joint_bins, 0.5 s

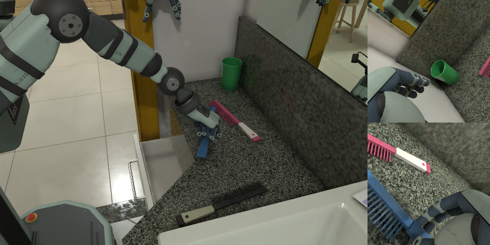R joints 132 -11 19 89 33 -11 31, 600 -122 829, 0 0 -100, 89 -46 0, 13, tips 13 26 105, 20 51 105, 6 52 105, -8 34 52. L joints 166 7 22 94 27 -35 -7, 542 151 1080, 0 0 -100, -100 0 0, 81, tips 13 10 103, 18 -89 104, 3 -89 105, -11 -90 102. Torso joints 597. Camera 374 -678 1362, 21 75 -63, 96 -27 0

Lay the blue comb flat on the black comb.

141 144 121 145 155 112 164 0 128 128 128 128 128 128 128 128 128 128 128 127 128 128 128 128 128 128 128 255 128 128 128 128 128 128 128 128 128 128 128 128 128
